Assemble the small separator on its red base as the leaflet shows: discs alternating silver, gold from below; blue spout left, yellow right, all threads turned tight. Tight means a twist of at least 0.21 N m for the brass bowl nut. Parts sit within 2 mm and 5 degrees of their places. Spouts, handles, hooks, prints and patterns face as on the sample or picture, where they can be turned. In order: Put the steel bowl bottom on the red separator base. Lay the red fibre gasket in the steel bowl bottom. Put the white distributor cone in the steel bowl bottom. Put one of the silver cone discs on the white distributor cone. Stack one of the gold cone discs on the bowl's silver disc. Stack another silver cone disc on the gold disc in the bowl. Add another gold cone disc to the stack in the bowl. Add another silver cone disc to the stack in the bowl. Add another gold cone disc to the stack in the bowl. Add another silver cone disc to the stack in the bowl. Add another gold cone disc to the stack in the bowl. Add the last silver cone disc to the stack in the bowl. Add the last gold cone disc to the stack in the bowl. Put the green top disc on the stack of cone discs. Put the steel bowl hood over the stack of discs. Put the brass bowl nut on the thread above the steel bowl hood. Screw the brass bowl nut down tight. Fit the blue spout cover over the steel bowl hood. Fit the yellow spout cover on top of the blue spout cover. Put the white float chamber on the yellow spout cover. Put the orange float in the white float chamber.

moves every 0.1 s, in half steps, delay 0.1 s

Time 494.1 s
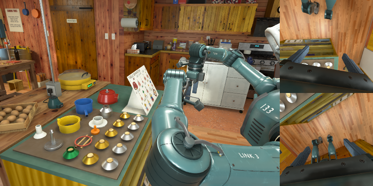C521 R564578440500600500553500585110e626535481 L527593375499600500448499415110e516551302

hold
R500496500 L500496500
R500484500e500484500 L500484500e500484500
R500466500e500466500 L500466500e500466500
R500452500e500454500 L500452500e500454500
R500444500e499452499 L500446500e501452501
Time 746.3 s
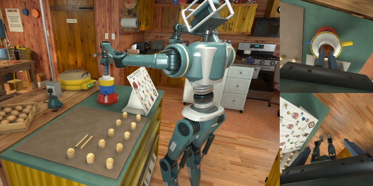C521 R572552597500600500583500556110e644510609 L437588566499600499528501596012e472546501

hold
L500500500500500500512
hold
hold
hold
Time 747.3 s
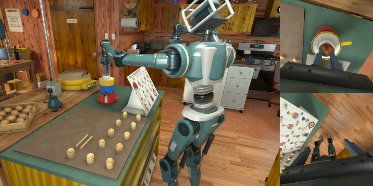C521 R571552597500600500583500556110e644510609 L437584566499600499528501596024e472545501

L498452418501500499540
L498466404501498499540e476488403
L499480397499500499540e482488397
L499490394499500499540
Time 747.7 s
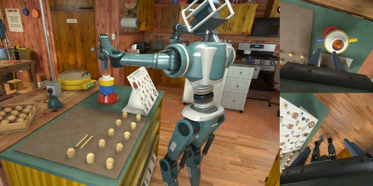C521 R571552596500600500583500556110e644509609 L437575551499600500528500596042e468542486

L499502391499500499540
L499506400500500500540
L499510419499500499540
L500510445499500499532
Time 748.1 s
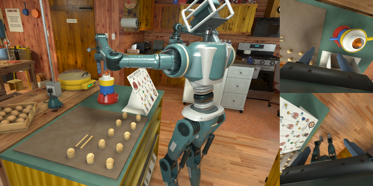C521 R571552597500600500583500556110e644510609 L437574529499600500528501596078e468542464

L501506473
L500502492
hold
hold
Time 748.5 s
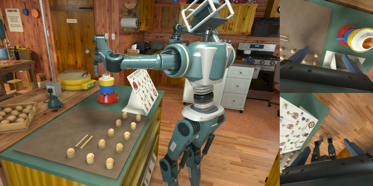C521 R572552597500600500583500556110e644510609 L437575522500600499528501596110e469542457

hold
hold
hold
hold
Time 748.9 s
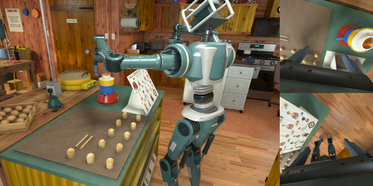C521 R572552597500600500583500556110e644510609 L437575522500600499528501596110e469542458

hold
hold
hold
hold
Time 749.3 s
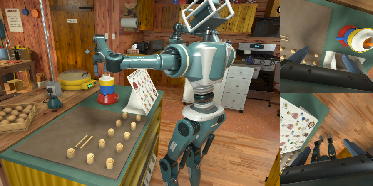C521 R572552597500600500583500556110e644510609 L437575522500600499528501596110e469542458

done
